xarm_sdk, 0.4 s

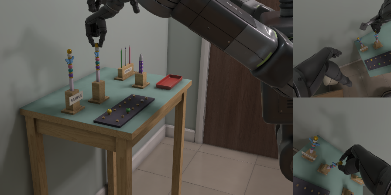R 666 -195 214, 0 0 -100, 99 -17 0, 2, tips 12 35 124, 17 59 125, 7 44 74, -10 40 66, -22 41 59. L 502 54 377, 0 0 -100, -100 0 0, 96, tips 15 12 123, 21 -106 124, 4 -106 125, -13 -107 122, -28 -104 102. Camera 155 1012 507, 24 -90 -36, -96 -26 1
right.set_servo_cartesian([665.9, -195.3, 213.6, 179.9, 0.1, 80.4])
right.set_gripper_position(19)
right.move_thumb(12.0, 34.5, 124.4)
right.move_index(17.0, 59.3, 125.5)
right.move_middle(6.7, 44.0, 73.8)
right.move_ring(-10.0, 40.4, 65.8)
right.move_little(-21.6, 40.5, 59.3)
left.set_servo_cartesian([501.5, 53.9, 376.7, 179.8, 0.0, -89.9])
left.set_gripper_position(850)
left.move_thumb(15.0, 12.0, 123.1)
left.move_index(21.1, -105.6, 124.2)
left.move_middle(4.0, -106.2, 125.3)
left.move_ring(-12.5, -106.9, 121.5)
left.move_little(-28.1, -104.4, 102.2)

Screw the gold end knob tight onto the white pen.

right.set_servo_cartesian([666.0, -195.4, 213.7, 179.9, 0.1, 80.4])
right.set_gripper_position(74)
right.move_thumb(16.4, 30.3, 124.5)
right.move_index(14.8, 65.0, 125.4)
right.move_middle(6.7, 43.9, 73.9)
right.move_ring(-10.0, 40.4, 65.0)
right.move_little(-21.4, 40.5, 59.4)
left.set_servo_cartesian([501.6, 53.7, 376.7, 179.9, 0.0, -89.9])
